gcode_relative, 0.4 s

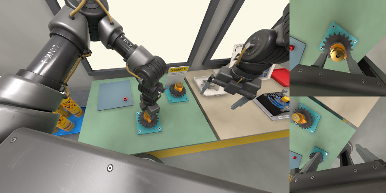R 420 -221 1106, 0 0 -100, -42 -91 0, 110. L 380 52 939, 0 0 -100, -75 -66 0, 58. Camera 123 16 1437, 59 13 -80, 22 -98 0

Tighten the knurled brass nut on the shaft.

T2 G91 G1 X0.1 Y-0.3 Z-0.2 A-0.2 B-0.3 C50.7 S58.4
